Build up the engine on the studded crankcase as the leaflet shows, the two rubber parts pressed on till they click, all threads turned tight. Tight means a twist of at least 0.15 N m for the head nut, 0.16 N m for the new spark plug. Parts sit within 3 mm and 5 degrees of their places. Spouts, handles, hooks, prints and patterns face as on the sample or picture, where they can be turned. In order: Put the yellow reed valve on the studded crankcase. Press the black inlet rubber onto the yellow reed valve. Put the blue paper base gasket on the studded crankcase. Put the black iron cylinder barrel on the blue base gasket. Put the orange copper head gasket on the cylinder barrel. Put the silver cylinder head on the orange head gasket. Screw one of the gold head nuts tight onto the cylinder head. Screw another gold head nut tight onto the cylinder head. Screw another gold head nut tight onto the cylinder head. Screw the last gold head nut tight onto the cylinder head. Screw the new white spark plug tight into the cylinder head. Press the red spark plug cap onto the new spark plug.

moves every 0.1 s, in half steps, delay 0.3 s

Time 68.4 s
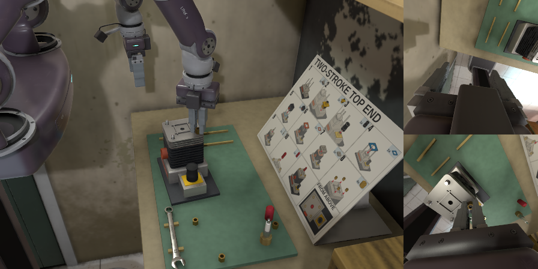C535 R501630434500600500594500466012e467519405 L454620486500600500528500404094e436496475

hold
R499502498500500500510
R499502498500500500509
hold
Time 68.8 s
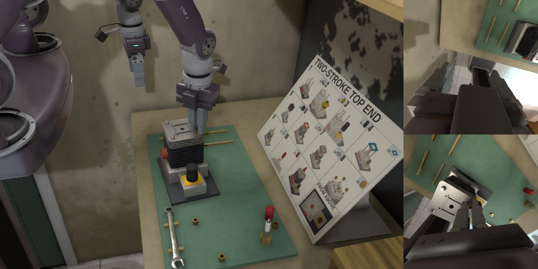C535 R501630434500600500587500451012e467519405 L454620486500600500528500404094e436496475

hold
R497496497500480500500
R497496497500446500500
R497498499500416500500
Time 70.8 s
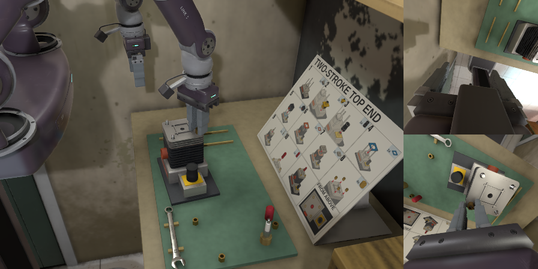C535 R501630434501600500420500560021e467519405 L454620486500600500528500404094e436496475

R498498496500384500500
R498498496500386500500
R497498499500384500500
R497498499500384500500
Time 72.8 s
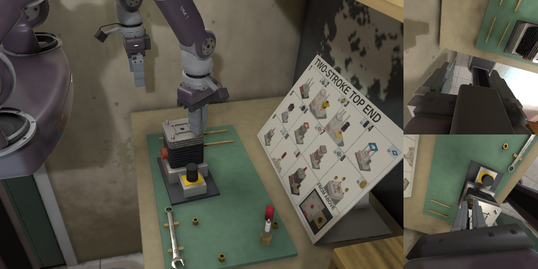C535 R501630434501600501425501434012e467519405 L454620487500600500528500404094e436496475

R498500496500616500500
R498500496500616500500
R498500496500616500500
R498500496500616500500
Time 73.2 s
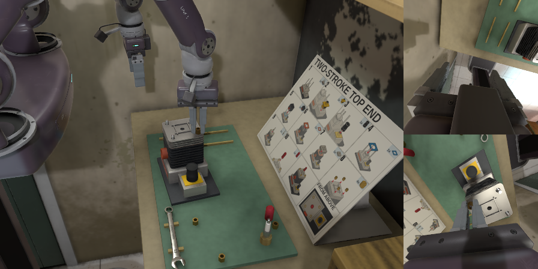C535 R501630434501600501401501514012e467519405 L454620487500600500528500404094e436496475

R498500496500614500500
R498500496500616500500
R498500496500616500500
R498500496500616500500
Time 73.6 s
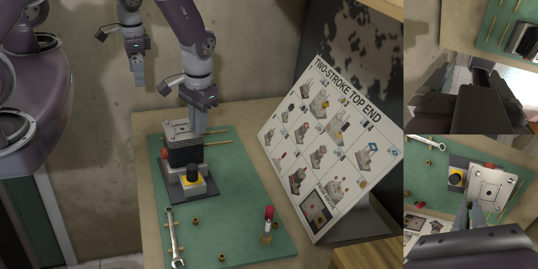C535 R501630434501600500446500584012e467519405 L454620487500600500528500404094e436496475

R498500496500616500500
R498500496500616500500
R498500496500616500500
R498500496500616500500
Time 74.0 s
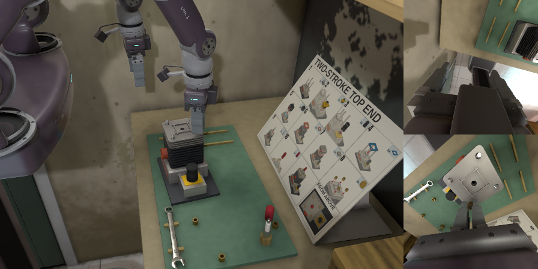C535 R501630434500600500528499596012e468519405 L454620487500600500528500404094e436496475

R498500496500616500500
R498500496500616500500
R498500496500616500500
R498500496500602500500
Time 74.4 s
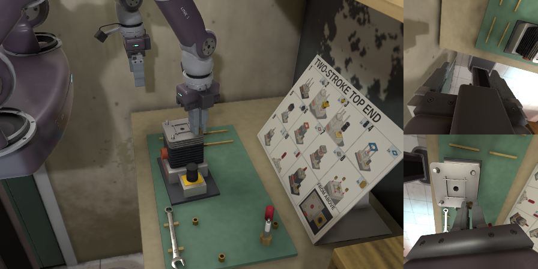C535 R501630434500600501591499542012e468519405 L454620487500600500528500404094e436496475

R498500496500580500500
R498500496500552500500
hold
hold
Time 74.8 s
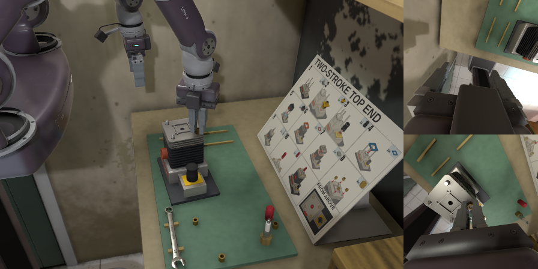C535 R501630434500600501594500466012e468519405 L454620487500600500528500404094e436496475

R498500496500500500500
hold
hold
R498500496500498500510
R498500496500498500509
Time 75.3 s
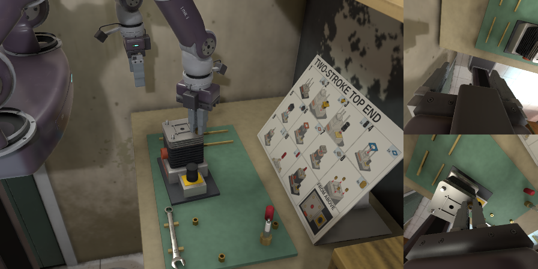C535 R501630434500600501587500451012e468519405 L454620487500600500528500404094e436496475

R499498498
hold
R498498501500482500500
R497498499500448500500
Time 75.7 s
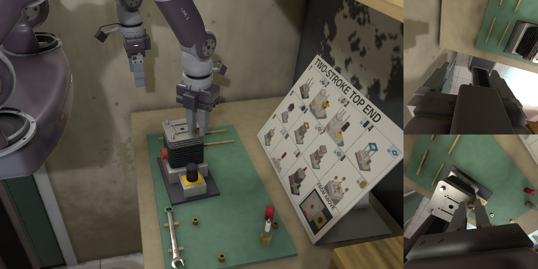C535 R501630434500600501587500451021e468519405 L454620486500600500528500404094e436496475

R499498498500416500500
R499498498500396500500
R499498498500386500500
R498498496500384500500
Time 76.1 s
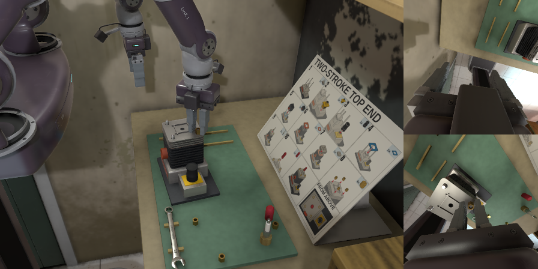C535 R501630434500600500594500467021e468519405 L454620487500600500528500404094e436496475

R498498496500384500500
R497498499500384500500
R497498499500384500500
R499498498500384500500
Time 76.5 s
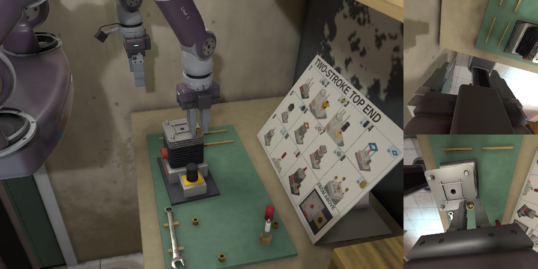C535 R501630434501600500589499545021e468519405 L454620486500600500528500404094e436496475

R499498498500384500500
R499498498500384500500
R498498496500384500500
R498498496500386500500
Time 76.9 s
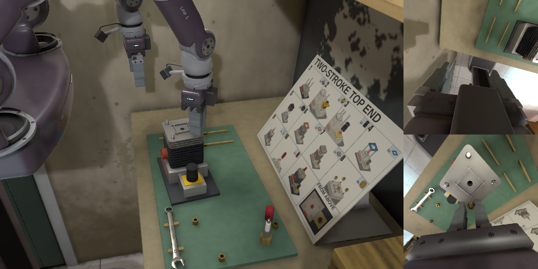C535 R501630434501600500524500597021e467519405 L454620487500600500528500404094e436496475

R499498498500384500500
R499500498498384501500
R497500499498384501500
R497498499500384500500
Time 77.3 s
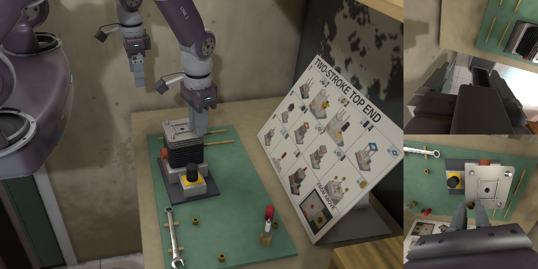C535 R501630434501600501443500582021e467519405 L454620486500600500528500404094e436496475

R498498496500384500500
R498498496500384500500
R498498496500386500500
R499498498500384500500
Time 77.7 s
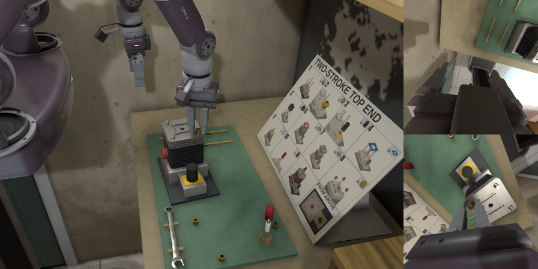C535 R501630434501600500401501511021e467519405 L454620487500600500528500404094e436496475

R497498499500384500500
R497498499500384500500
R499498498500398500500
R498498496500420500500
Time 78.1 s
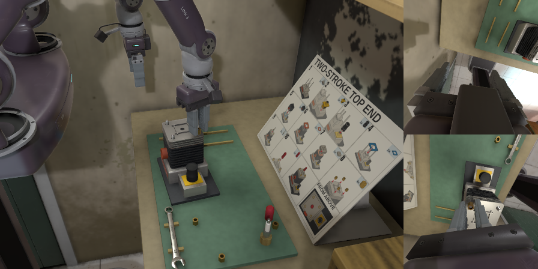C535 R501630434501600500427501432021e468519405 L454620486500600500528500404094e436496475

R498498496500450500486
R497500499500478500500
hold
hold
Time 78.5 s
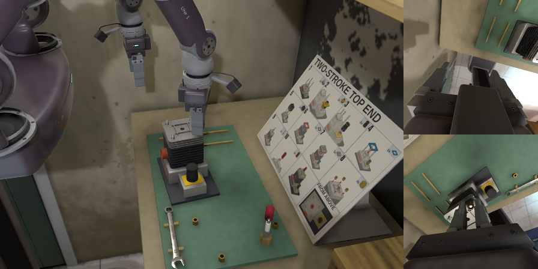C535 R501630434501600500491500400021e468519405 L454620487500600500528500404094e436496475

R498500496500520500500
R498500496500554500500
R498500496500584500500
R498500496500604500500
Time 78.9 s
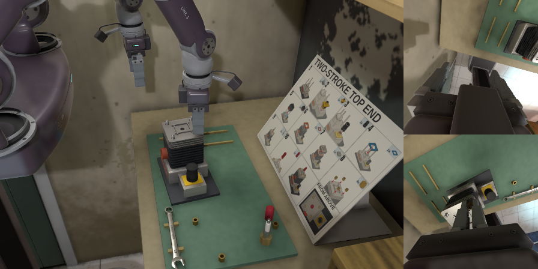C535 R501630434501600500501500400012e468519405 L454620486500600500528500404094e436496475

R498500496500612500500
R498500496500616500500
R498500496500616500500
R499500498500616500500
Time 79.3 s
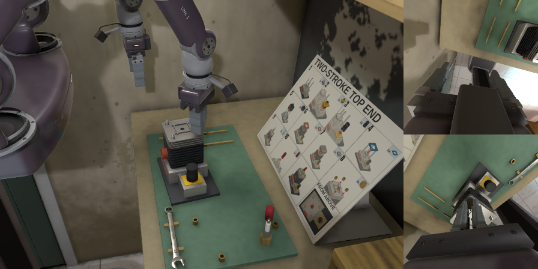C535 R501630434501600500449501414012e468519405 L454620487500600500528500404094e436496475

R499500498499616498500
R499500498499616498500
R499500498499616498500
R499500498499616498500
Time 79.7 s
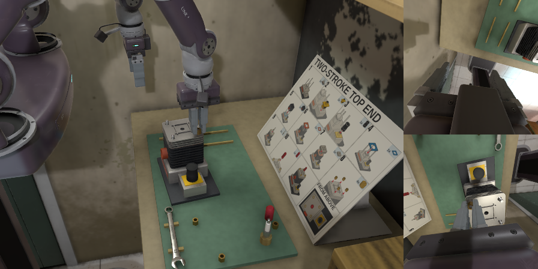C535 R501630434500600500402500482012e468519405 L454620487500600500528500404094e436496475

R499500498499614498500
R499500498499616498500
R499500498499616498500
R498500496499616498500
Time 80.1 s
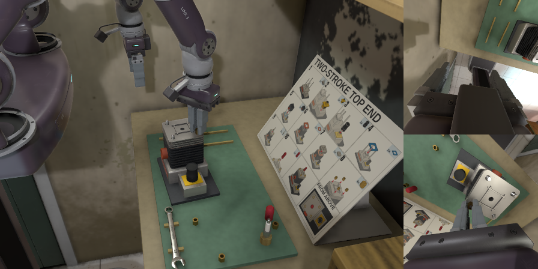C535 R501630434500600501422500563012e468519405 L454620486500600500528500404094e436496475

R498500496500614500500
R498500496500614500500
R498500496500616500500
R498500496500616500500
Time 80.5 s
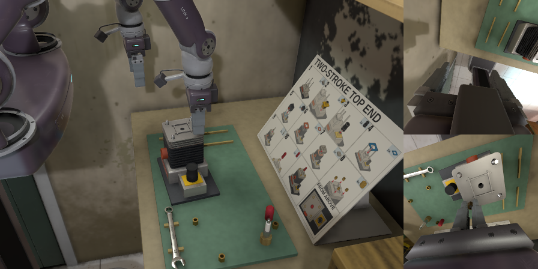C535 R501630434501600500496500600012e468519405 L454620487500600500528500404094e436496475

R498500496500616500500
R498500496500616500500
R498500496500616500500
R498500496500616500500
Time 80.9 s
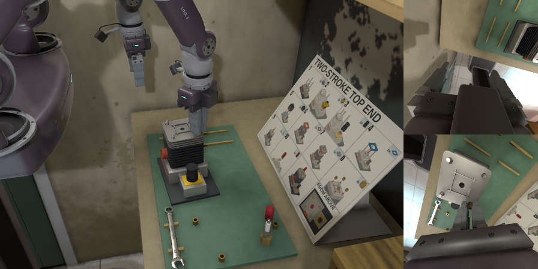C535 R501630434500600500573499569012e468519405 L454620487500600500528500404094e436496475

R498500496500602500500
R498500496500580500500
R498500496500552500500
hold
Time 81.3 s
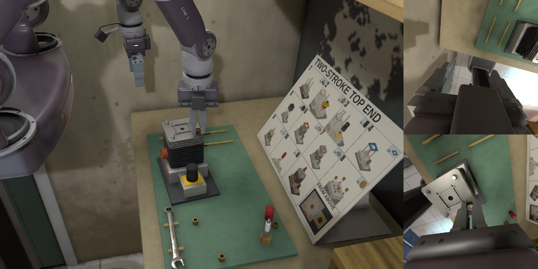C535 R501630434500600501599500490012e468519405 L454620487500600500528500404094e436496475

hold
R498500496500500500500
hold
hold
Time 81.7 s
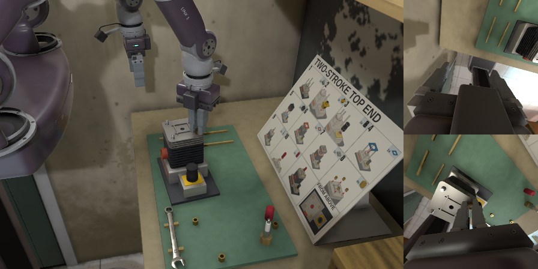C535 R501630434500600501587500451012e468519405 L454620487500600500528500404094e436496475

R498500496500500500510
R498500496500500500509
hold
hold
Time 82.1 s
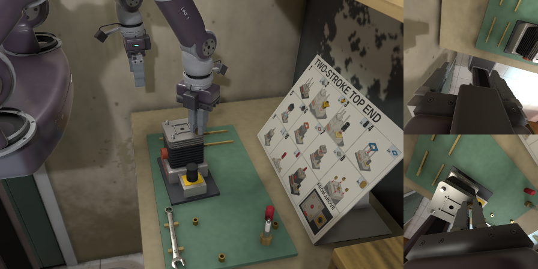C535 R501630434500600501587500451015e468519405 L454620487500600500528500404094e436496475

R497498499499480498500
R497498499499446498500
R499498498500414500500
R499498498501396502500
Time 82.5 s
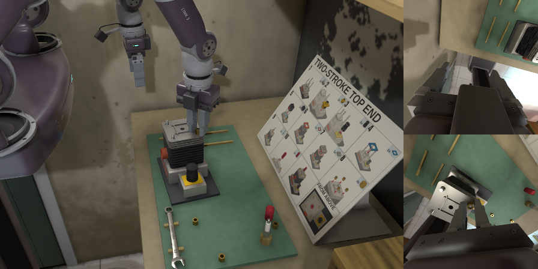C535 R501631434500600501588500452021e468519405 L454620486500600500528500404094e436496475

R499498498500388500500
R499498498500384500500
R499498498500384500500
R499498498500384500500
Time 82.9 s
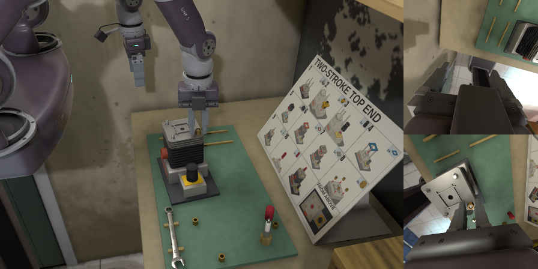C535 R501631434500600500599500514021e468519405 L454620486500600500528500404094e436496475

R497498497500384500500
R497498497500384500500
R499498498500384500500
R499498498500384500500
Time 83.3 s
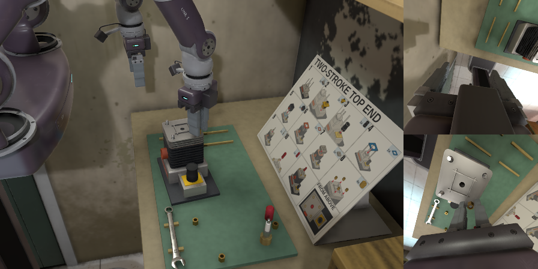C535 R501631434501600500554499584021e468519405 L454620487500600500528500404094e436496475

R499498498500384500500
R498498496498384501500
R498498496498386501500
R497500499500384500500
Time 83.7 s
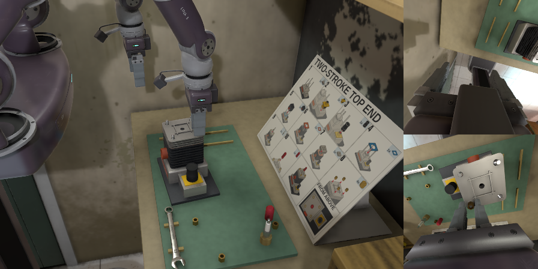C535 R501630434501600501472500596021e468519405 L454620486500600500528500404094e436496475

R497500499500384500500
R499498498500384500500
R499498498500384500500
R498498496500384500500
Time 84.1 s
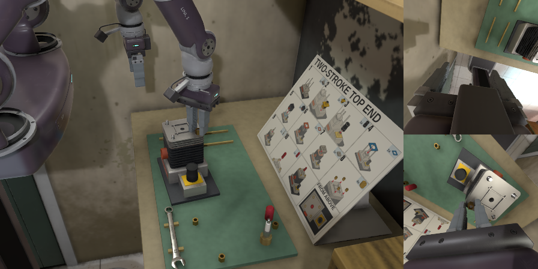C535 R501631434501600500409501542021e468519405 L454620487500600500528500404094e436496475

R498498496500384500500
R499498498500384500500
R497498499500384500500
R497498499500386500500
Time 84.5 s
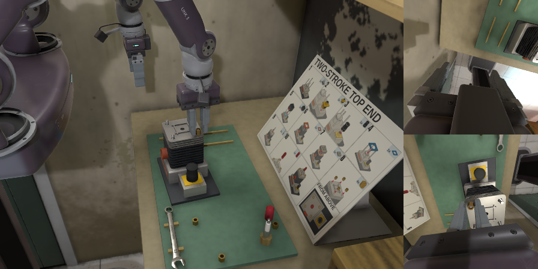C535 R501631434501600501409501459021e468519405 L454620486500600500528500404094e436496475

R498498496500398500500
R498498496500420500500
R499498498500448500486
hold
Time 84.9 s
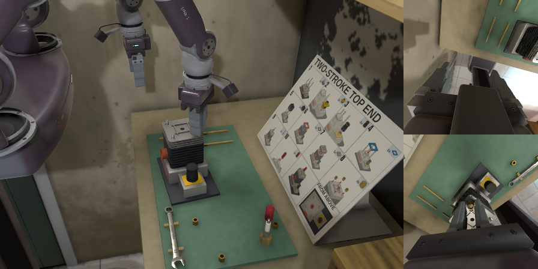C535 R501630434501600500470501405021e468519405 L454620487500600500528500404094e436496475

hold
R498500496500500500500
R498500496500518500500
R498500496500552500500
